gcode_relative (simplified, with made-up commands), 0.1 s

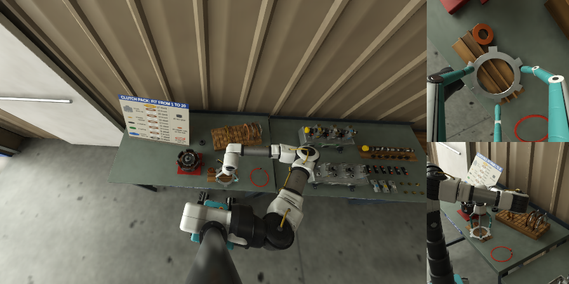R 304 -36 39, 0 -1 -100, 59 -81 0, 125, tips 0 -69 199, 60 34 200, -60 35 200. Base. Camera 38 5 1116, 42 9 -91, 20 -98 0

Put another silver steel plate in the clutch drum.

G91 G1 X-0.1 Y1.0 Z-0.3 A0.0 B0.0 C0.7 S153.9
M100 (thumb) 0.0 -5.8 0.0
M100 (index) 4.5 3.2 -0.4
M100 (middle) -4.5 2.9 -0.4
